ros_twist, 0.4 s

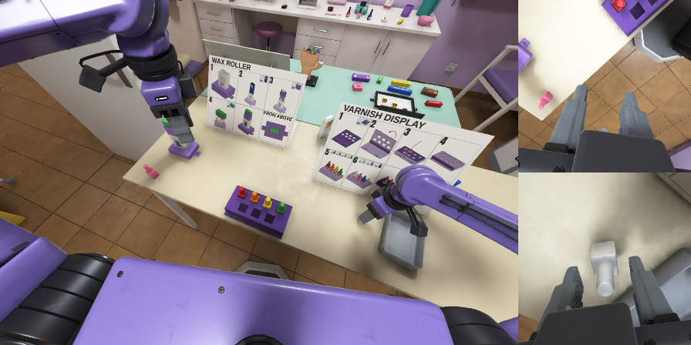R 364 -330 861, 0 0 -100, 50 -86 0, 50. L 380 200 1162, 0 0 -100, -93 -36 0, 36. Base. Head 7 57. Camera 119 9 1434, 53 7 -84, 13 -99 0

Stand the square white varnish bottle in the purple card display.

right_twist: {linear: {x: 0.001, y: 0.000, z: -0.025}, angular: {x: 0.00, y: 0.00, z: 0.00}}
right_gripper: {position: 0.050}
left_twist: {linear: {x: 0.000, y: 0.000, z: 0.000}, angular: {x: 0.00, y: 0.00, z: 0.00}}
left_gripper: {position: 0.036}
cmd_vel: {linear: {x: 0.000, y: 0.000}, angular: {z: 0.000}}
head: {pan: 0.00, tilt: 0.00}
